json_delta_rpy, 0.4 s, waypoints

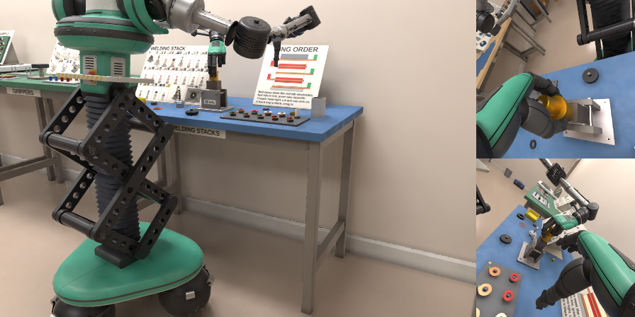R 463 -310 981, 0 43 -90, 0 90 43, 96, tips 15 -12 123, 21 106 124, 4 106 125, -13 107 122, -28 104 102. L 470 -49 907, 1 -1 -100, 81 59 0, 32, tips 17 -22 124, 24 -68 126, 7 -69 126, -10 -43 56, -22 -42 51. Base. Camera -792 -1145 1049, 76 58 -30, 61 -79 -1

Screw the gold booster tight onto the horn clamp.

{"right": {"position": {"x": 0.3, "y": -0.3, "z": -0.7}, "rotation": {"roll": 0.1, "pitch": 0.1, "yaw": 0.0}, "thumb": {"thumb_x": 0.0, "thumb_y": 0.1, "thumb_z": 0.0}, "index": {"index_x": 0.1, "index_y": 0.0, "index_z": 0.0}, "middle": {"middle_x": -0.1, "middle_y": 0.0, "middle_z": 0.0}, "ring": {"ring_x": 0.0, "ring_y": -0.1, "ring_z": 0.0}}, "left": {"position": {"x": -0.7, "y": -1.0, "z": 1.7}, "rotation": {"roll": 0.9, "pitch": 0.4, "yaw": -9.8}, "grip": 0.37, "thumb": {"thumb_x": -0.4, "thumb_y": 3.1, "thumb_z": 0.3}, "index": {"index_x": 0.0, "index_y": -1.0, "index_z": -0.1}, "middle": {"middle_x": 0.0, "middle_y": -1.1, "middle_z": 0.0}, "ring": {"ring_x": -0.2, "ring_y": -0.3, "ring_z": -0.4}, "little": {"little_x": 0.4, "little_y": 0.0, "little_z": 0.0}}, "base": {"forward": 0.0, "left": -0.1, "turn_left": 0.0}}
